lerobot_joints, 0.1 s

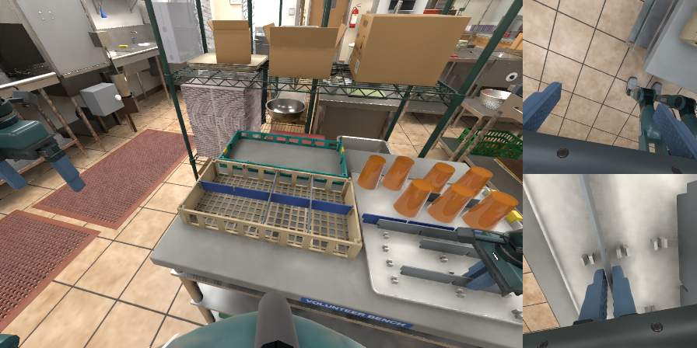R joints 77 92 -98 110 -97 69 -62, 330 -467 36, 1 0 -100, 99 -16 1, 8. L joints 114 83 -97 106 -82 106 -155, 374 433 257, 0 0 -100, 0 -100 0, 110. Torso joints 432. Base. Head 3 40. Camera 114 5 519, 76 4 -65, 5 -100 0
{"right_j1.pos": 76.7, "right_j2.pos": 92.3, "right_j3.pos": -98.4, "right_j4.pos": 109.9, "right_j5.pos": -97.3, "right_j6.pos": 69.0, "right_j7.pos": -61.7, "right_grip.pos": 8, "left_j1.pos": 114.5, "left_j2.pos": 82.8, "left_j3.pos": -96.6, "left_j4.pos": 106.3, "left_j5.pos": -81.9, "left_j6.pos": 106.0, "left_j7.pos": -155.5, "left_grip.pos": 100, "t1.pos": 431.7, "forward.pos": 0.0, "left.pos": 0.0, "turn_left.pos": 0.0, "pan.pos": 3.1, "tilt.pos": 40.2}

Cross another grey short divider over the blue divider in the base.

{"right_j1.pos": 76.6, "right_j2.pos": 92.3, "right_j3.pos": -98.5, "right_j4.pos": 109.9, "right_j5.pos": -97.3, "right_j6.pos": 68.8, "right_j7.pos": -61.7, "right_grip.pos": 0, "left_j1.pos": 114.5, "left_j2.pos": 82.8, "left_j3.pos": -96.6, "left_j4.pos": 106.3, "left_j5.pos": -81.9, "left_j6.pos": 106.0, "left_j7.pos": -155.5, "left_grip.pos": 100, "t1.pos": 431.7, "forward.pos": -0.1, "left.pos": -0.2, "turn_left.pos": 0.0, "pan.pos": 3.1, "tilt.pos": 40.2}
